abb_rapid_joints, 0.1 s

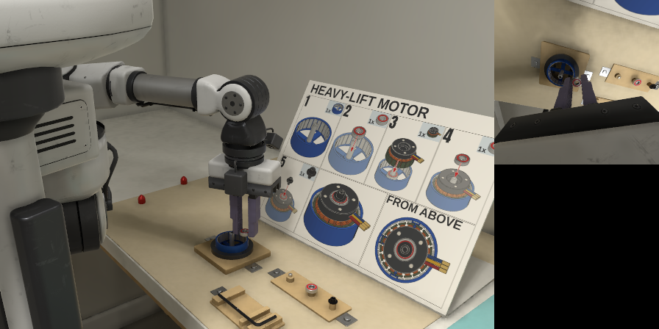R joints -60 102 75 139 71 90 86, 538 -68 926, 0 -1 -100, 23 -97 1, 18. Torso joints 571. Base. Camera -76 -526 1332, 75 56 -36, 59 -80 0
MoveAbsJ [-59.6,102.1,75.3,138.8,71.2,89.6,86.2], vmax, fine, tool0;
g_MoveTo 17.8;
Set_torso [571.1];
Set_base [0.0,0.0,0.0];

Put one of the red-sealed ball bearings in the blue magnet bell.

MoveAbsJ [-64.6,100.9,75.6,138.9,72.0,90.8,89.7], vmax, fine, tool0;
g_MoveTo 0.0;
Set_base [0.0,-0.1,0.0];
